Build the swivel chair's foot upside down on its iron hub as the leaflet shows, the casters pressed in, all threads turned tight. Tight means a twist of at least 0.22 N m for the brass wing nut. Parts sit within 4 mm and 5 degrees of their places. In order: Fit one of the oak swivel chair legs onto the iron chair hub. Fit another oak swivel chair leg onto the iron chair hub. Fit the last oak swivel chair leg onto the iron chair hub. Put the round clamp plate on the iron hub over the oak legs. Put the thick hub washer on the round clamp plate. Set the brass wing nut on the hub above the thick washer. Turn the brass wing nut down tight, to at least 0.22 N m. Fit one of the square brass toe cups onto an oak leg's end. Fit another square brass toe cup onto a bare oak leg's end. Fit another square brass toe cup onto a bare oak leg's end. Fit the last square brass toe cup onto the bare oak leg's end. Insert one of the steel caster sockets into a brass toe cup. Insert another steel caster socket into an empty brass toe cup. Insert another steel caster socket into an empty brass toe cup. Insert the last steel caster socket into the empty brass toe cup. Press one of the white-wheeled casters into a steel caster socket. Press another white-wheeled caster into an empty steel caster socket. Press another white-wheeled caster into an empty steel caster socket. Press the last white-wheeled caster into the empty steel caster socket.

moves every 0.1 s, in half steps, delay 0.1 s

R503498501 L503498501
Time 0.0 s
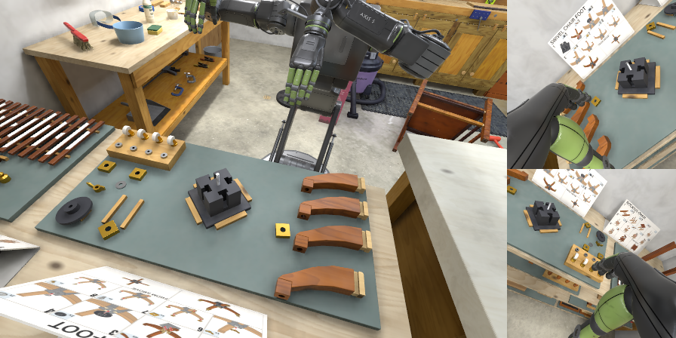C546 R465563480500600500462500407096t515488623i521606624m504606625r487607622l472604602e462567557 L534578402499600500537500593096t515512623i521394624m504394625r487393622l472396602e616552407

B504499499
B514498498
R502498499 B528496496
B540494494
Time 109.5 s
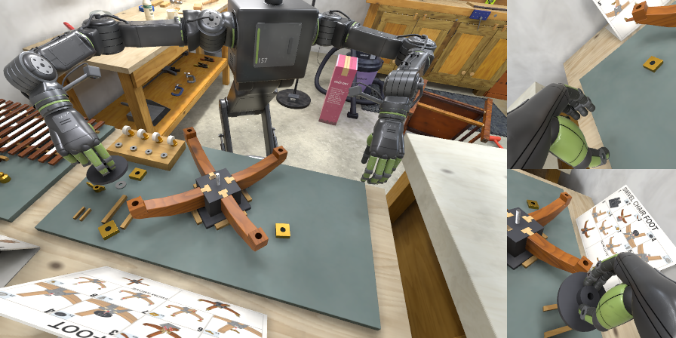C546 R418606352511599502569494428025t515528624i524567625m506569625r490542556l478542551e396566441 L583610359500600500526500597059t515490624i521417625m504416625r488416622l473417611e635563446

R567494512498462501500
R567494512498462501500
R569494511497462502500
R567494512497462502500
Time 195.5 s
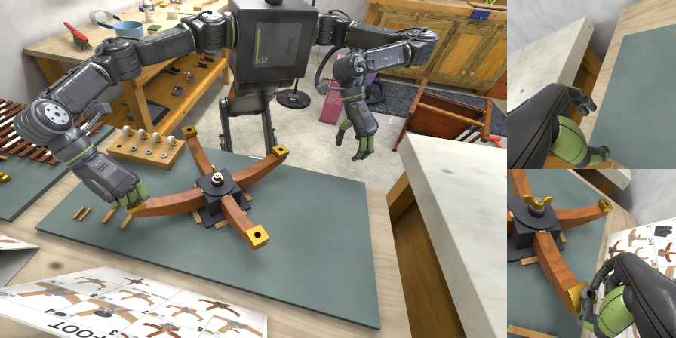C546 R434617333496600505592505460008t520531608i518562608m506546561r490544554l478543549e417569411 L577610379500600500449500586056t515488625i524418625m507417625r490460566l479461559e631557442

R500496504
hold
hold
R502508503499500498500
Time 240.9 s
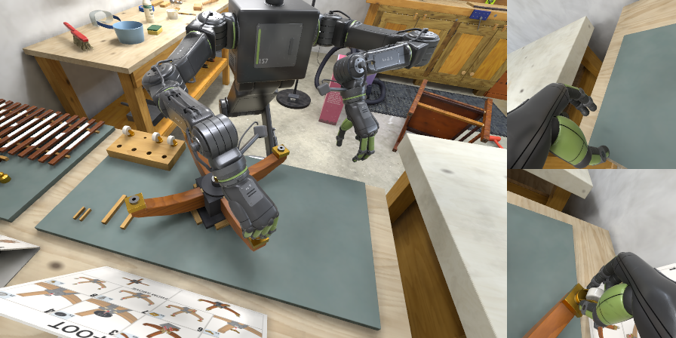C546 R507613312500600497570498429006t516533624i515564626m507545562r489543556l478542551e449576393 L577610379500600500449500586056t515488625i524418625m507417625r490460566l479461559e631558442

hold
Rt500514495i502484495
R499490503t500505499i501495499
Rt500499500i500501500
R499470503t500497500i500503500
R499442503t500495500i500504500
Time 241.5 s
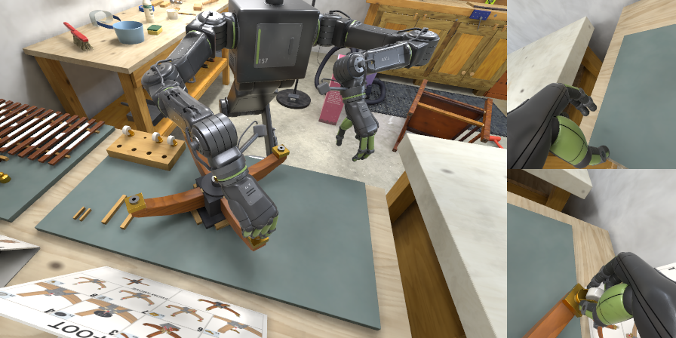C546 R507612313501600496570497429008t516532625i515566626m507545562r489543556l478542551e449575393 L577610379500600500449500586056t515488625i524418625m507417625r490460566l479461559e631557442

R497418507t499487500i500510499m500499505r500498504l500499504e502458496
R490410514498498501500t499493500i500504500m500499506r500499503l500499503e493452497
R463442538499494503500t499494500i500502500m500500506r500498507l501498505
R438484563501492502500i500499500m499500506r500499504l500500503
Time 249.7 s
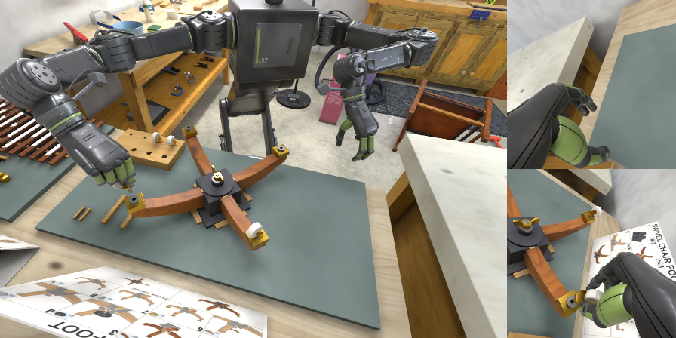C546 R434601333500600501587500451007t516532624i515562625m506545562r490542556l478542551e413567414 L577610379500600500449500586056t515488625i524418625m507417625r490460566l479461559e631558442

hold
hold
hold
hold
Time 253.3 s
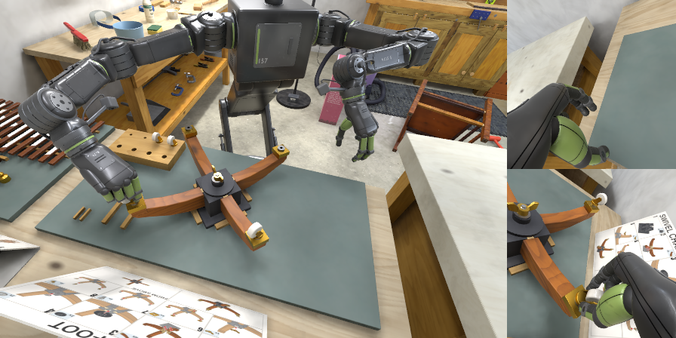C546 R434613333501600500586499449007t516531625i515561625m506545562r490542556l478542551e410571417 L577610379500600500449500586056t515488625i524418625m507417625r490460566l479461559e631558442

Rt501521492r499501500
Rt501516495i503484495r500501500
R502494503t500506499i501495499r500500499
Rt500499500i500501500r500499500
R502472503t500497500i499503500
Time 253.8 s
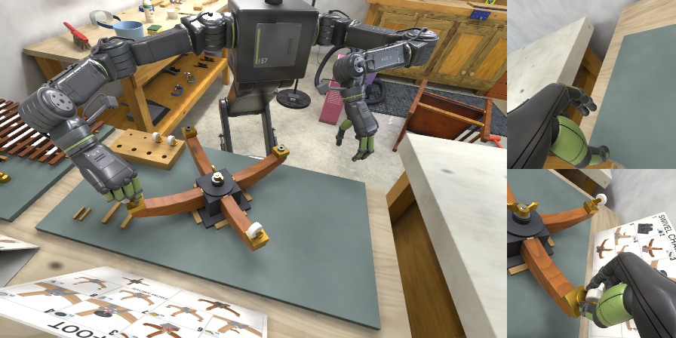C546 R434613333501600499586498449009t515530625i516563626m506545562r490542556l478542551e410571417 L577610379500600500449500586056t515488625i524418625m507417625r490460566l479461559e631557442

R500446504t501500500i500499500
R500432512t501499500i500501500
R500438526501498502500t500492500i500508500m500500502r500500502l500499502
R501470561501494502500m500497505r500499506l500499503e464486544
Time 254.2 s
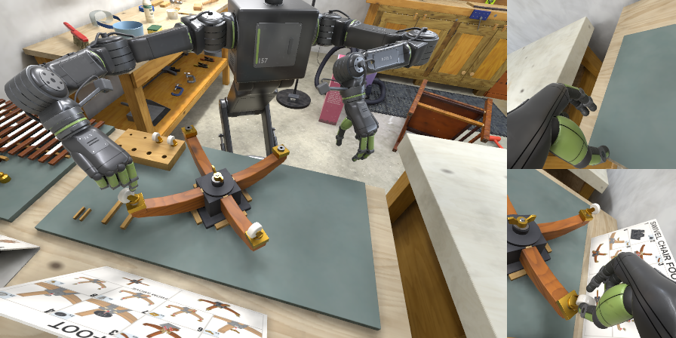C546 R434601336501600499586499449013t516527625i515565626m506545563r490542557l478541552e409568418 L577610379500600500449500586056t515488625i524418625m507417625r490460566l479461559e631558442

R501502592501490502500m500499505l501497504e445490578
R502512610500490500500m500498508r500499503l501499505
R501506613500488500500m500500506r500500502
R504500614502488499500m500500506r500500502l500501503
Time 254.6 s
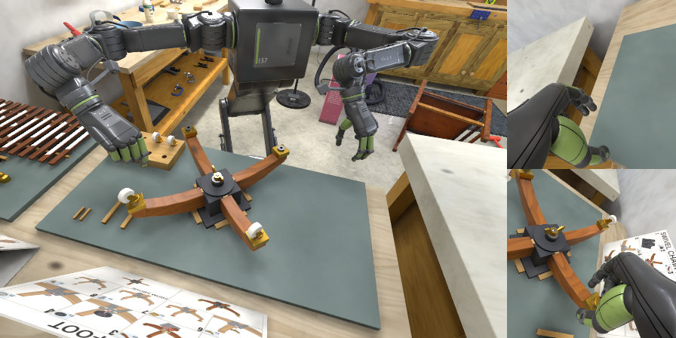C546 R434602357500600499590499456021t515521625i515572626m506543571r490541562l479539557e398565437 L577610379500600500449500586056t515488625i524418625m507417625r490460566l479461559e631558442

R504498611502488499500m500500502l500500502
R503498612502488499500m500501502r500500502
R501500613503488501500r500500502
R501498613503490501500
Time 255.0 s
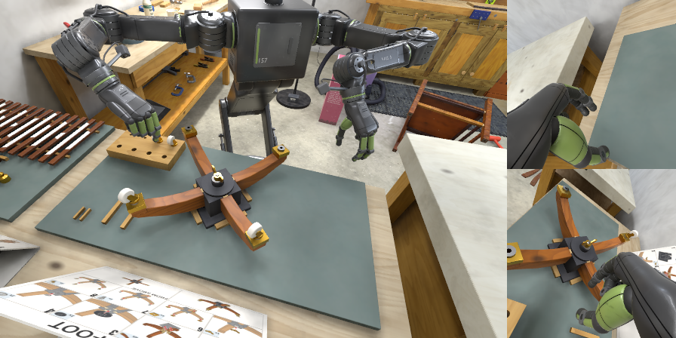C546 R435602380500600499593500463022t515521625i515572626m507544574r490541565l478539559e392560457 L577610379500600500449500586056t515488625i524418625m507417625r490460566l479461559e631558442

R503500612502490499500t500501500e494484599
R503504612502488499500r500499501
R502514608500488500500
R501540594500490500500
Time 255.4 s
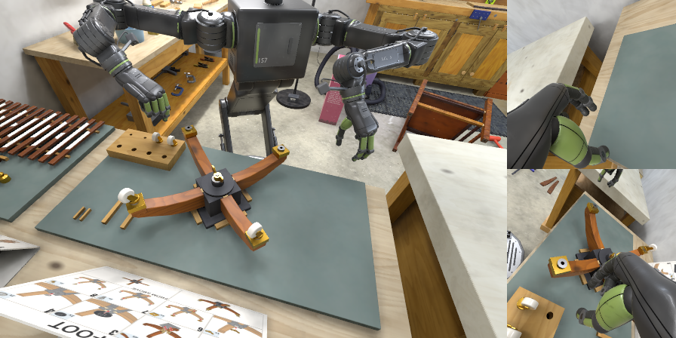C546 R435603403500600499596500471021t515521625i515572626m507544574r490540566l478539559e392556479 L577610379500600500449500586056t515488625i524418625m507417625r490460566l479461559e631558442

R502564577502492499500
R502586551
R501596528
R501584516500498500500
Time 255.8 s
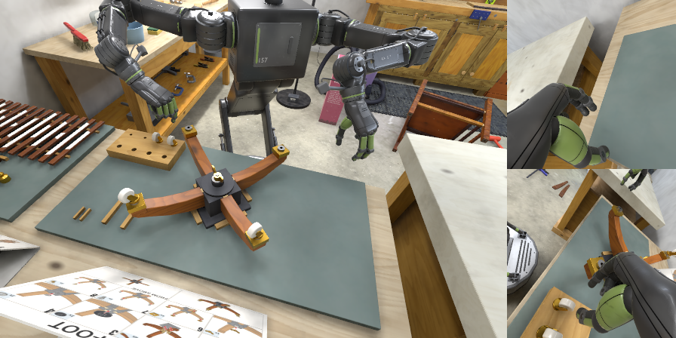C546 R435621415500600500597500474021t515522625i515572626m507544574r490540566l478539559e393555488 L577610380500600500449500586056t515488625i524418625m507417625r490460566l479461559e631558442

R502562511
R502532506
hold
hold
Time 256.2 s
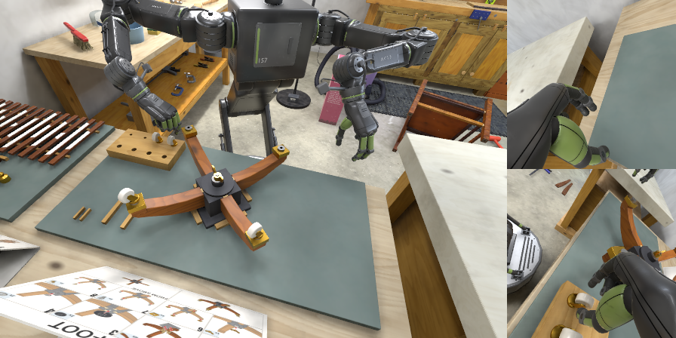C546 R435630416500600500597500475021t515522625i515572626m507544574r490540566l478539559e393556486 L577610379500600500449500586056t515488625i524418625m507417625r490460566l479461559e631558442

hold
R504514500
R506528498
R506532498e496512486
R504528500t500506500i500493500
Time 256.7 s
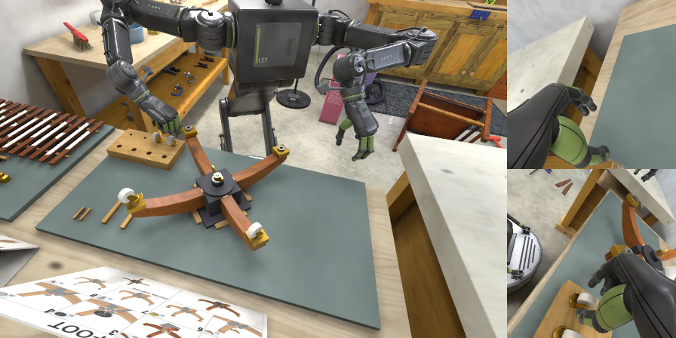C546 R435634416500600500597500475021t515522625i515572626m507544574r490540566l478539559e392557484 L577610379500600500449500586056t515488625i524418625m507417625r490460566l479461559e631558442

R503526498
R503522501t500506500i500493500
R501512502t499506500i500493500
Rt499505500i500493500
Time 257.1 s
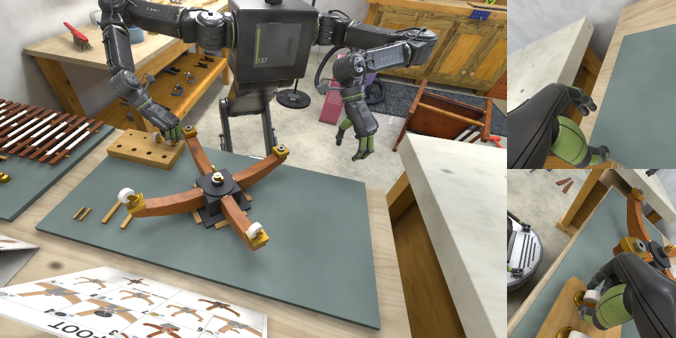C546 R436640416500600500597500475012t516528625i515565626m507544574r490540566l478539559e392558482 L577610379500600500449500586056t515488625i524418625m507417625r490460566l479461559e631558442

Rt499505499i500497499
Rt500505499i501493498
Rt501512496i502486495m500500497r500501498l501500498
Rt503519493i504479492r500500497
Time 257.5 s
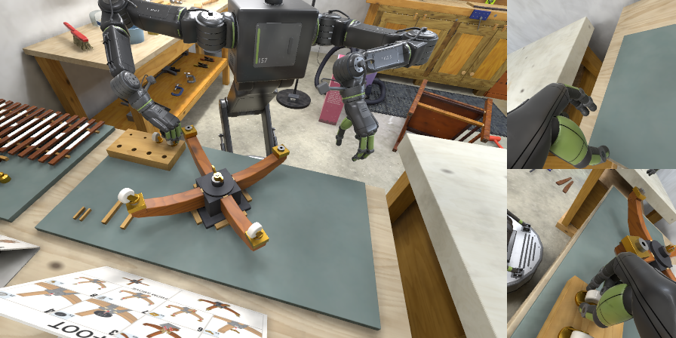C546 R436640416500600500597500475008t515530625i515562626m507544574r490540566l478539559e392558482 L577610379500600500449500586056t515488625i524418625m507417625r490460566l479461559e631558442

Rt503520493i504478492m500500497r500500497l501500497
R501492502m500500497r500500497
R501472502m500500497r500500497l500500498
R501450502t502520493m500500497r500500497l500500498
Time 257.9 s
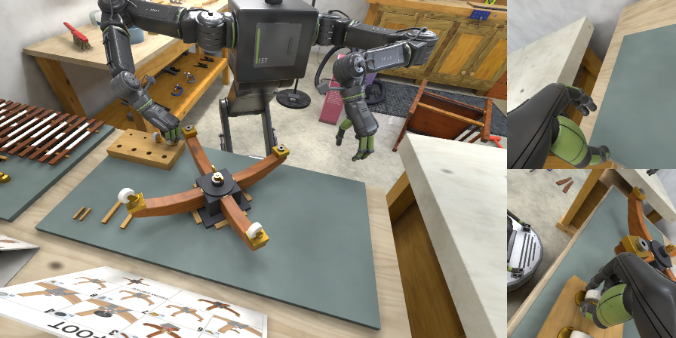C546 R436639416500600500597500475007t515531624i516561626m507544570r490540562l479539556e392558483 L577610379500600500449500586056t515488625i524418625m507417625r490460566l479461559e631558442

R503434501m500500497r500500497l500501498
R504424500501500502500
R512410497501496502500m500500497r500501497l500501498
R517400494500494500500
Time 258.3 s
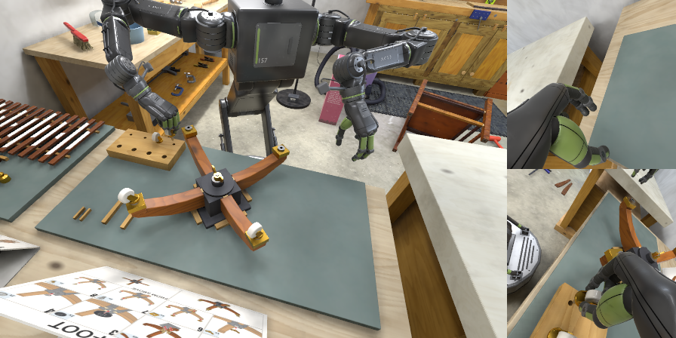C546 R436624416499600500597501475007t515531624i516561626m507544567r490540559l479540554e393556487 L577610379500600500449500586056t515488625i524418625m507417625r490460566l479461559e631558442

R524396489500490500500m500500497l500501498
R533402484500486500500
R554430473500478500500t503520493m500501498r499501499l500501499
R572460464502472499500
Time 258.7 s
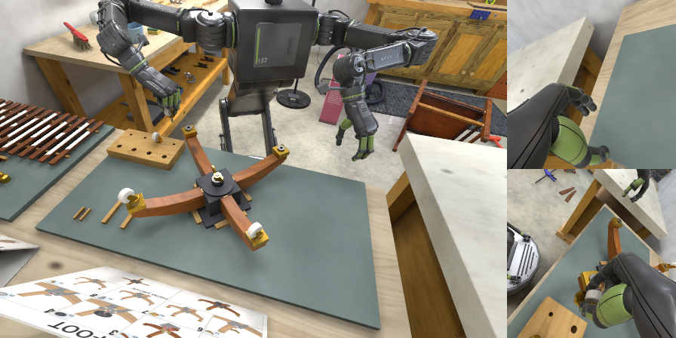C546 R442603413499600499599500484007t515531624i516561626m507544564r490541557l478541552e392556480 L577610380500600500449500586056t515488625i524418625m507417625r490460566l479461559e631558442

R567488464502476499500
R548504474499482498500r500502499
R524506489
R510500501
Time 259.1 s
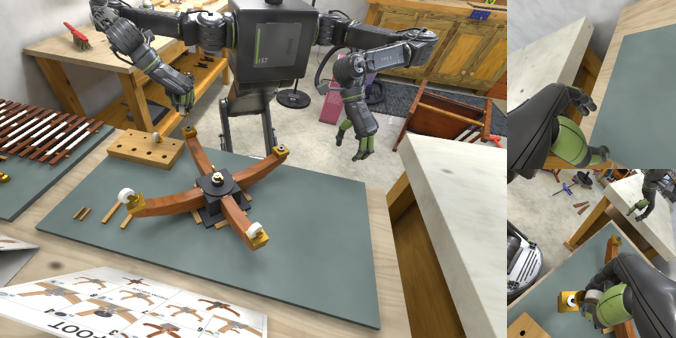C546 R454601405500600500600500501007t516531624i516561626m507545563r490542556l478542551e391559464 L577610379500600500449500586056t515488625i524418625m507417625r490460566l479461559e631558442

R503498505500500500500
hold
hold
R498504501498502497500
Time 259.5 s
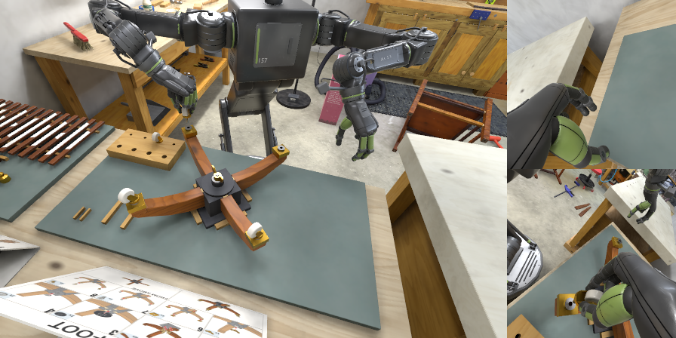C546 R455602406500600500600500501007t516531624i516561626m507545563r490543556l478542551e391559464 L577610379500600500449500586056t515488625i524418625m507417625r490460566l479461559e631558442

R497512499497502492500
R498514501498502494500
R499512503500502496500
R502508503
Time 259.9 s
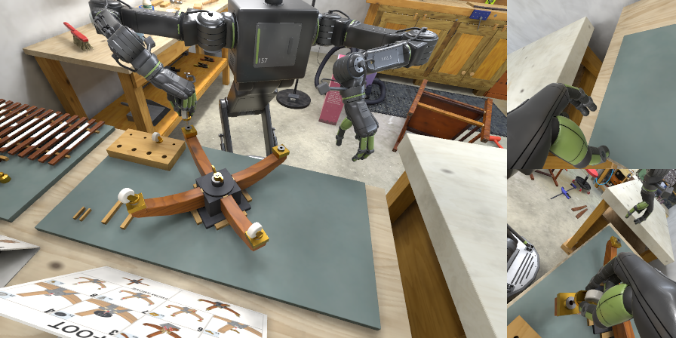C546 R454604405504600499600496499007t516531624i516561626m507545563r490543556l478542551e391558467 L577610379500600500449500586056t515488625i524418625m507417625r490460566l479461559e631558442

R502506503
R501508502
R501510502
R501506502
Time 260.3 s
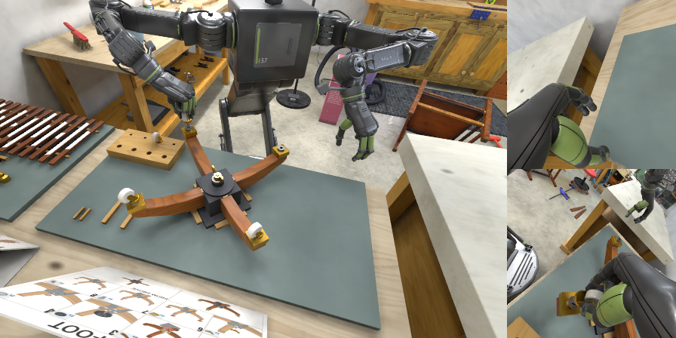C546 R454607405505600498600495499007t516531624i516561626m507545563r490543556l478542551e391558467 L577610379500600500449500586056t515488625i524418625m507417625r490460566l479461559e631558442

hold
hold
R501512502
R501524502
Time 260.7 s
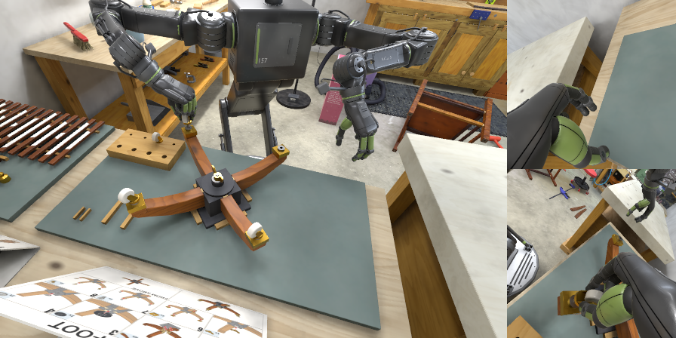C546 R454608405505600498600495499007t516531624i516561626m507545563r490543556l478542551e391558467 L577610379500600500449500586056t515488625i524418625m507417625r490460566l479461559e631558442

R501528502500502500500
R501526502
R501524502
R501528502
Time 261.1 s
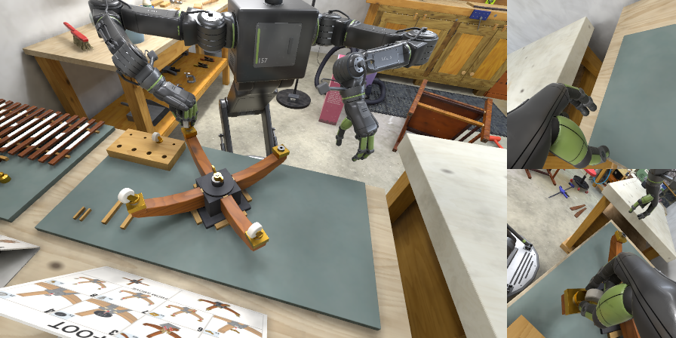C546 R454613405505600498600495498007t516532624i516561626m507545563r490543556l478542551e391558467 L577610379500600500449500586056t515488625i524418625m507417625r490460566l479461559e631558442

R501524502500500500500
hold
R500512500
R500504500
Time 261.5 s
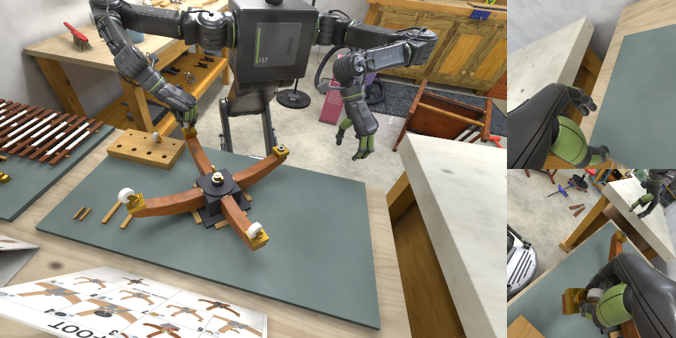C546 R454614406505600497600495498007t516531624i516561626m507545562r490543556l478542551e391558467 L577610380500600500449500586056t515488625i524418625m507417625r490460566l479461559e631558442

R500494500
R498486501
R498486501
R501490502
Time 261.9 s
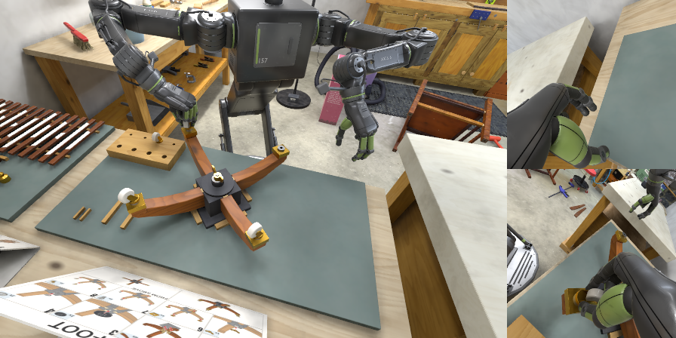C546 R454613405505600498600495498007t516531624i516561626m507545563r490543556l478542551e391558467 L577610379500600500449500586056t515488625i524418625m507417625r490460566l479461559e631558442

hold
hold
R501484502e500506500
R501476502e500508500
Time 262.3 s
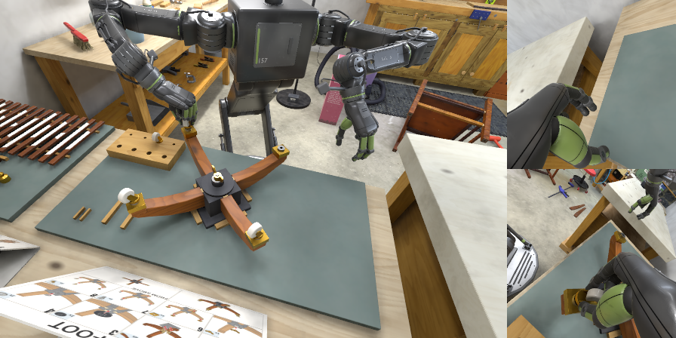C546 R454612405505600498600495498007t516531624i516561626m507545563r490543556l478542551e391558467 L577610379500600500449500586056t515488625i524418625m507417625r490460566l479461559e631558442

R501492502
R501516502
R502526503
R502524503
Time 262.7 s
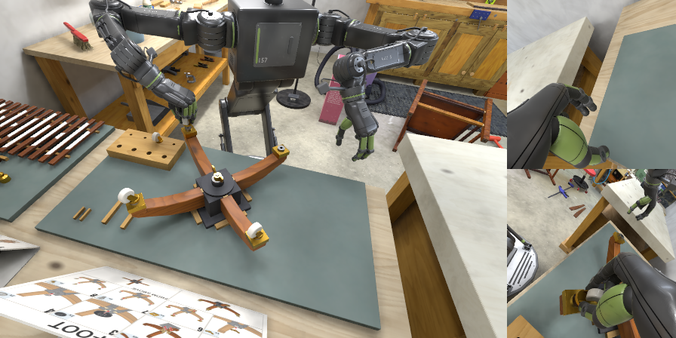C546 R454612405505600498600495498007t516531624i516561626m507545563r490543556l478542551e391558467 L577610379500600500449500586056t515488625i524418625m507417625r490460566l479461559e631558442

R501520502t501520494
R501524502
R501524502
hold
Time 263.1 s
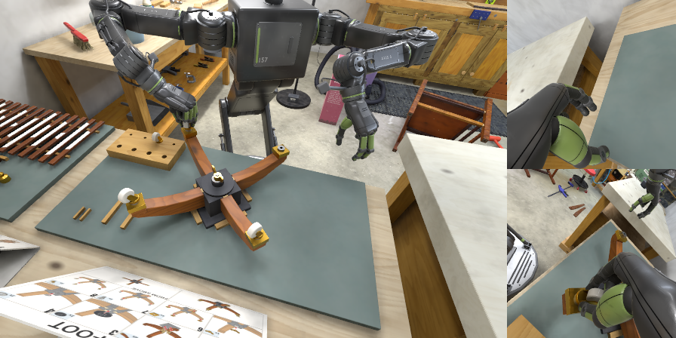C546 R454614406505600497600495498007t516531624i516561626m507545562r490543556l478542551e391558467 L577610380500600500449500586056t515488625i524418625m507417625r490460566l479461559e631558442

R500512500
R500502500
R500494500
R500484500
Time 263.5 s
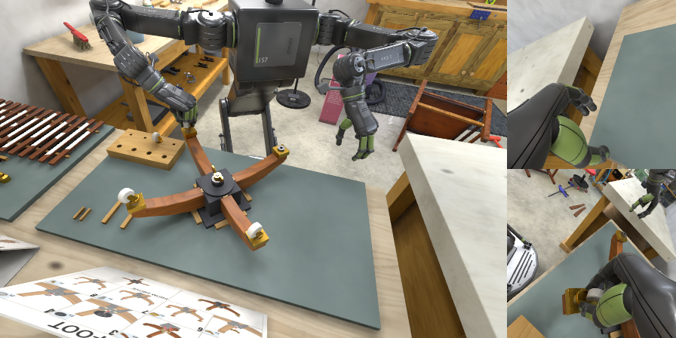C546 R454614406505600498600495498007t516531624i516561626m507545563r490543556l478542551e391558467 L577610380500600500449500586056t515488625i524418625m507417625r490460566l479461559e631558442

hold
R501490502
hold
hold
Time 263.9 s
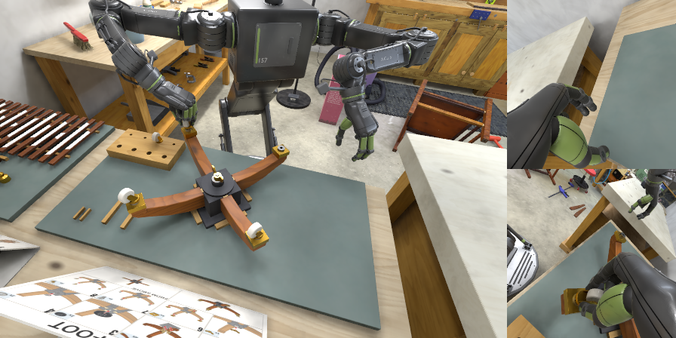C546 R454612405505600498600495498007t516531624i516561626m507545563r490543556l478542551e391558467 L577610379500600500449500586056t515488625i524418625m507417625r490460566l479461559e631558442

R501486502
R501478502
R501494502
R502516503
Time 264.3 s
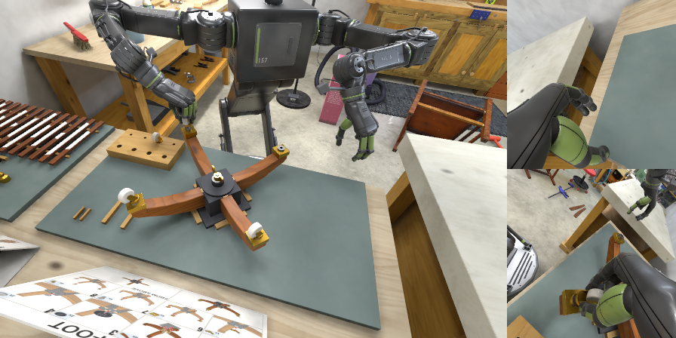C546 R454610405505600498600495498007t516531625i516561626m507545563r490543556l478542551e391558467 L577610379500600500449500586056t515488625i524418625m507417625r490460566l479461559e631558442

R502526503
R501524502
R501522502
R501526502
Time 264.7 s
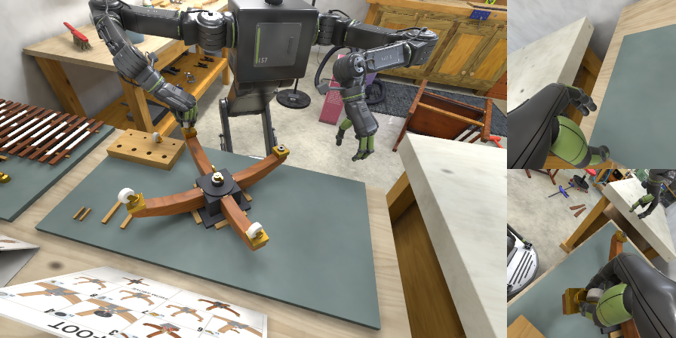C546 R454614405505600498600495498007t516531624i516561626m507545563r490543556l478542551e391558467 L577610379500600500449500586056t515488625i524418625m507417625r490460566l479461559e631557442

R501526502
hold
R500512500
R500502500
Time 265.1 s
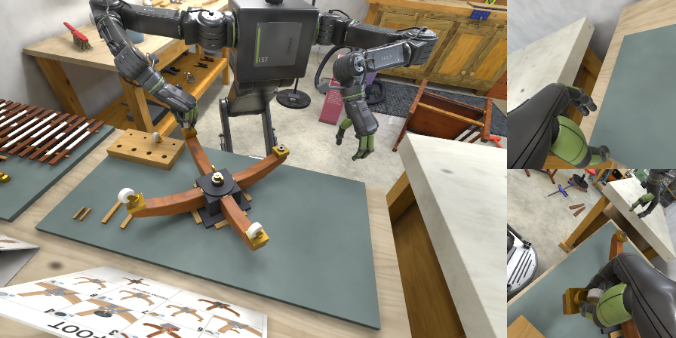C546 R454615406505600497600495498007t515531624i516561626m507545563r490543556l478542551e391558467 L577610380500600500449500586056t515488625i524418625m507417625r490460566l479461559e631558442

R500492500
R500482500
R500482500
hold
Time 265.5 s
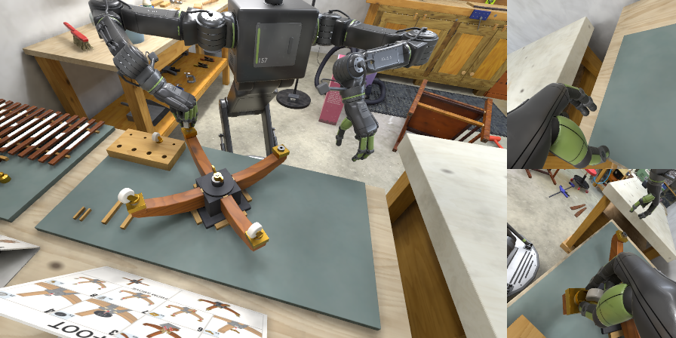C546 R454614405505600499600495498007t516532625i516562626m507545563r490543556l478542551e391558467 L577610379500600500449500586056t515488625i524418625m507417625r490460566l479461559e631558442

hold
hold
R501492502t501515495i502483494
Rt500505499i500494499
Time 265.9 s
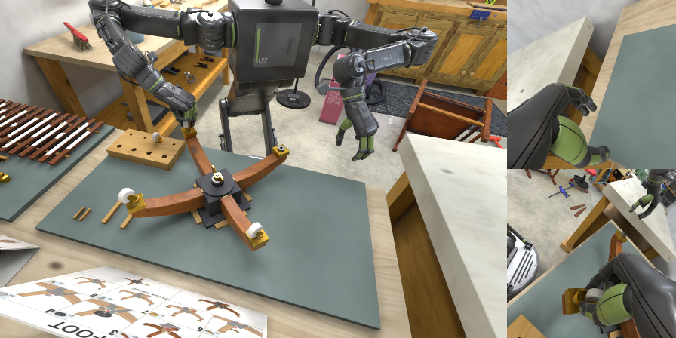C546 R454613405505600498600495498007t516531625i516562626m507545563r490543556l478542551e391558467 L577610379500600500449500586056t515488625i524418625m507417625r490460566l479461559e631558442

R501472502t500499500i500501500
R499446503
R493426507t500498500i500503500
R479426511501504502500t500493500i500507500m500500502r500499501l500499501
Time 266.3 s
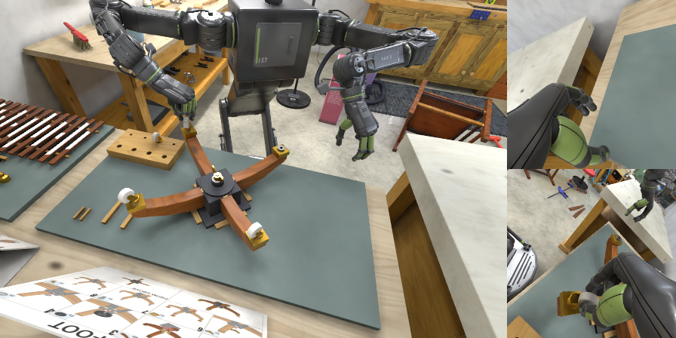C546 R454603406505600498600495498009t515530625i516563626m507545563r490543556l478542551e391558468 L577610379500600500449500586056t515488625i524418625m507417625r490460566l479461559e631558442

R450466522502510503500t500491500i499510499m500501504r500499502l500500503e501502549
R424512534502516503500i499507499m500498507r500498506l500499504
R413528539502518503500m500498508r500499504l501497504
R411528540503518505500m500498507r500499507l501498505
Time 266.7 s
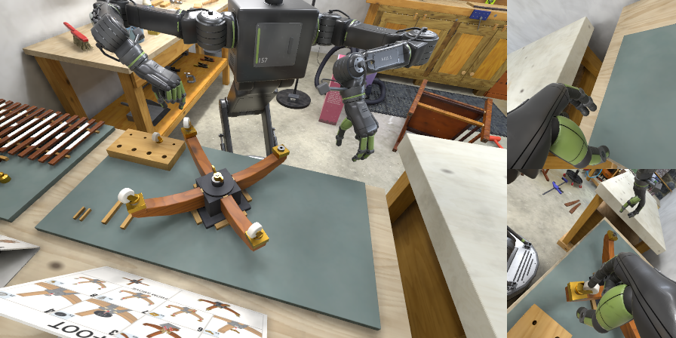C546 R439602412503600498599497487021t515522625i515572625m507544570r490541561l478540555e392557482 L577610379500600500449500586056t515488625i524418625m507417625r490460566l479461559e631558442

R426546533502516506500
R442570525500512504500r500499503
R459588517501508502500r500500502l500500501
R468592513501508502500
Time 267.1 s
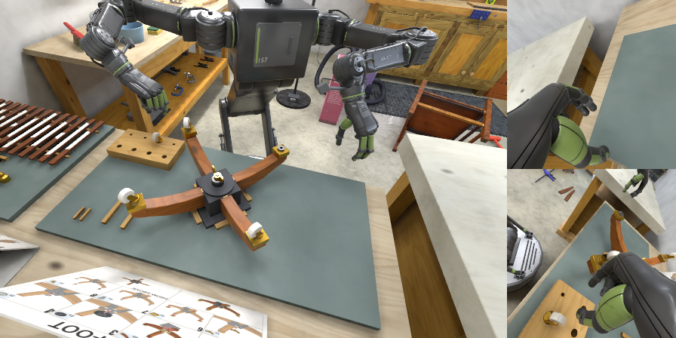C546 R425616418501600500598499478022t515521625i515573625m507543574r490540565l478539559e394556492 L577610380500600500449500586056t515488625i524418625m507417625r490460566l479461559e631558442

R476578511
R484556508499504503500
R493528504l501500501
hold
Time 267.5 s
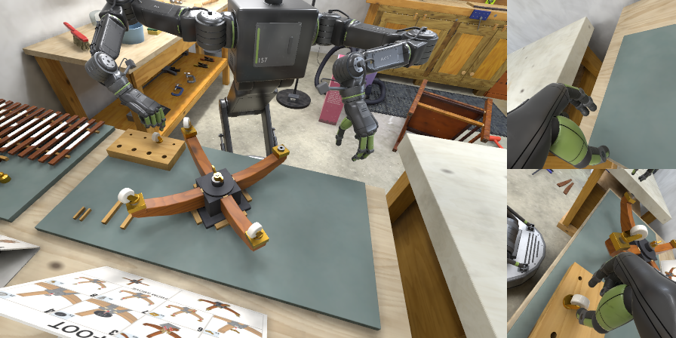C546 R421630419500600500597500475022t515521625i515573625m507543574r490540566l478539559e394557491 L577610379500600500449500586056t515488625i524418625m507417625r490460566l479461559e631558442

R503498501
hold
R501500502
R502514503
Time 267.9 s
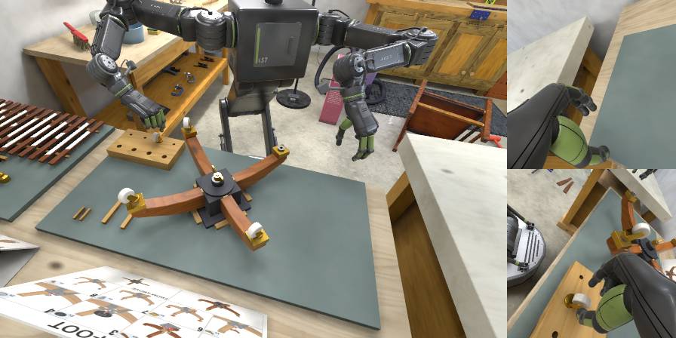C546 R421630419500600500597500475022t515521625i515573625m507543574r490541566l479539560e394557491 L577610379500600500449500586056t515488625i524418625m507417625r490460566l479461559e631558442

R505528504502502499500
R504532502
R502528503500502500500t500506500i500495500
R502526503
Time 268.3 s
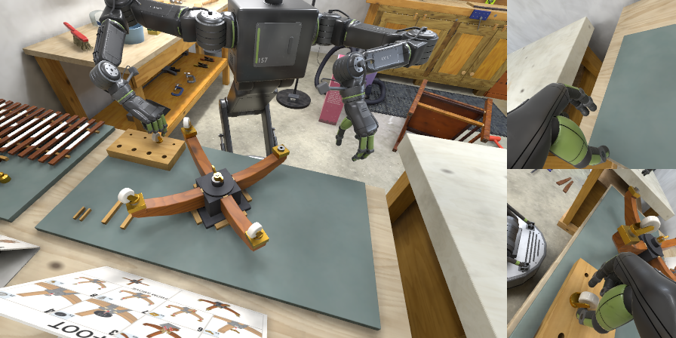C546 R421637420500600501597500474020t515522625i515572626m507543574r490541566l479539560e394558490 L577610379500600500449500586056t515488625i524418625m507417625r490460566l479461559e631558442

R503522501t500506500i500495500
R503512501t500505500i500495500
Rt500505500i500495500
Rt499505500i500494500
